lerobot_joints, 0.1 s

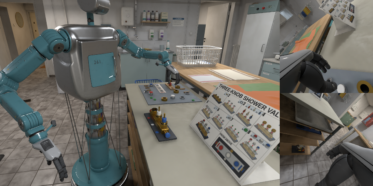R joints -28 48 10 102 45 -36 5, 331 -461 798, 0 0 -100, 100 0 0, 96, tips 15 -12 123, 21 106 124, 4 106 125. L joints -27 60 25 117 54 -57 17, 382 463 951, 0 -1 -100, -100 -3 0, 39, tips 15 -20 125, 23 -74 125, 6 -73 126. Torso joints 375. Base. Camera 915 -680 1337, -56 75 -36, 80 60 1
{"right_j1.pos": -28.2, "right_j2.pos": 47.9, "right_j3.pos": 9.9, "right_j4.pos": 102.5, "right_j5.pos": 44.9, "right_j6.pos": -36.1, "right_j7.pos": 4.7, "right_grip.pos": 100, "right_thumb_x.pos": 15.0, "right_thumb_y.pos": -12.0, "right_thumb_z.pos": 123.1, "right_index_x.pos": 21.2, "right_index_y.pos": 105.6, "right_index_z.pos": 124.3, "right_middle_x.pos": 4.0, "right_middle_y.pos": 106.3, "right_middle_z.pos": 125.3, "left_j1.pos": -26.8, "left_j2.pos": 60.5, "left_j3.pos": 25.1, "left_j4.pos": 117.0, "left_j5.pos": 53.8, "left_j6.pos": -57.0, "left_j7.pos": 16.6, "left_grip.pos": 40, "left_thumb_x.pos": 15.5, "left_thumb_y.pos": -19.9, "left_thumb_z.pos": 124.8, "left_index_x.pos": 23.5, "left_index_y.pos": -73.6, "left_index_z.pos": 125.2, "left_middle_x.pos": 6.3, "left_middle_y.pos": -73.4, "left_middle_z.pos": 125.6, "t1.pos": 375.4, "forward.pos": 0.0, "left.pos": 0.0, "turn_left.pos": 0.0}

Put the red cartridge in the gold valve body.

{"right_j1.pos": -28.1, "right_j2.pos": 47.9, "right_j3.pos": 9.9, "right_j4.pos": 102.5, "right_j5.pos": 44.7, "right_j6.pos": -36.2, "right_j7.pos": 4.7, "right_grip.pos": 100, "right_thumb_x.pos": 15.0, "right_thumb_y.pos": -12.0, "right_thumb_z.pos": 123.1, "right_index_x.pos": 21.2, "right_index_y.pos": 105.6, "right_index_z.pos": 124.3, "right_middle_x.pos": 4.0, "right_middle_y.pos": 106.3, "right_middle_z.pos": 125.3, "left_j1.pos": -33.4, "left_j2.pos": 56.9, "left_j3.pos": 35.0, "left_j4.pos": 112.6, "left_j5.pos": 57.7, "left_j6.pos": -56.9, "left_j7.pos": 9.9, "left_grip.pos": 41, "left_thumb_x.pos": 15.6, "left_thumb_y.pos": -19.6, "left_thumb_z.pos": 124.8, "left_index_x.pos": 23.4, "left_index_y.pos": -73.5, "left_index_z.pos": 125.2, "left_middle_x.pos": 6.2, "left_middle_y.pos": -73.5, "left_middle_z.pos": 125.6, "t1.pos": 375.4, "forward.pos": 0.0, "left.pos": 0.0, "turn_left.pos": 0.0}
